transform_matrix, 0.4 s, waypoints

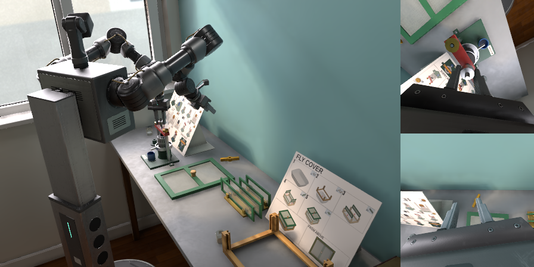R 552 -263 305, 65 -17 -74, -26 -97 0, 40. L 486 14 217, 0 0 -100, -29 96 0, 29. Base. Camera -925 -1329 1002, 72 56 -41, 58 -81 -7
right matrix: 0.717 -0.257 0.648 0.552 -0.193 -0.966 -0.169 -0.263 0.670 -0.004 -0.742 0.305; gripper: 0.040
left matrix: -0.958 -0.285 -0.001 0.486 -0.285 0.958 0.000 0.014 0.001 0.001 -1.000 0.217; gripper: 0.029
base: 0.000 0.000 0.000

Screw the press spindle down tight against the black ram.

right matrix: 0.717 -0.257 0.648 0.552 -0.193 -0.966 -0.169 -0.262 0.670 -0.004 -0.742 0.305
left matrix: -0.753 -0.658 -0.002 0.486 -0.658 0.753 -0.006 0.014 0.005 -0.003 -1.000 0.218; gripper: 0.041
base: 0.000 0.000 0.001
